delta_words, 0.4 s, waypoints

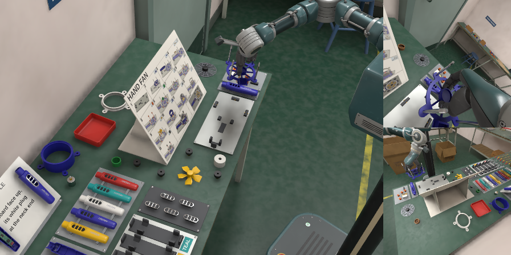R 233 1028 1313, -1 100 0, 16 0 99, 33, tips 16 22 125, 24 67 125, 6 72 126, -10 43 56, -22 42 51. Base. Camera 1963, 4 72 69, 100 -5 0

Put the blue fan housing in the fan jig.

R left 15 down 100 near 22 cw 15 close 15t500515497i499494499m500492498r500499500l500500500 B500500500
